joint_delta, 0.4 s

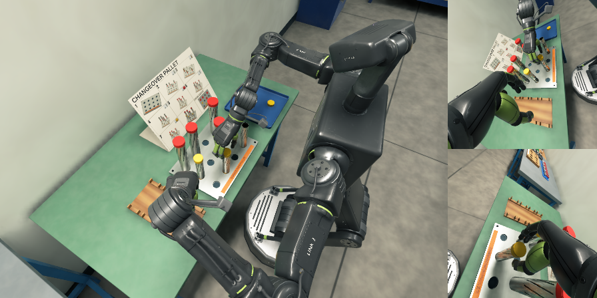R joints 90 16 -94 112 68 -54 36, 368 110 173, 0 0 -100, 38 92 0, 48, tips 14 15 124, 24 78 125, 6 78 125, -10 41 61, -21 40 56. L joints 58 88 -29 102 123 -92 -42, 353 388 336, 0 0 -100, -42 91 -1, 52, tips 15 -14 124, 24 -80 125, 6 -80 125, -10 -40 66, -22 -39 59. Torso joints 448. Base. Camera 164 597 977, 23 -51 -83, -92 -40 0

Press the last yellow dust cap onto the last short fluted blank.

R568564558538626466436506t500497500i500503500m500503500r500500503l500500502 L501499501501499499502501t500500499i500500500m501500501r500500500l500500500 B500500500
